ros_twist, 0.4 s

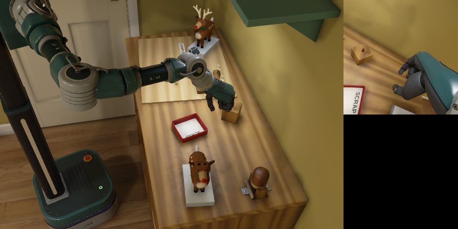R 509 -553 196, 1 3 -100, 90 -43 0, 17, tips 15 25 124, 15 69 125, 7 44 74, -10 40 66, -21 39 60. Base. Camera -16 -1207 1028, 32 61 -72, 88 -47 0

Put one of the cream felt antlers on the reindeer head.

twist: {linear: {x: 0.150, y: 0.164, z: -0.059}, angular: {x: -0.28, y: 0.12, z: 0.00}}
gripper: {position: 0.017}
thumb: {thumb_x: 0.000, thumb_y: 0.000, thumb_z: 0.000}
index: {index_x: 0.000, index_y: 0.000, index_z: 0.000}
middle: {middle_x: 0.000, middle_y: 0.000, middle_z: 0.000}
ring: {ring_x: 0.000, ring_y: 0.000, ring_z: 0.000}
little: {little_x: 0.000, little_y: 0.000, little_z: 0.000}
cmd_vel: {linear: {x: 0.000, y: 0.000}, angular: {z: 0.000}}
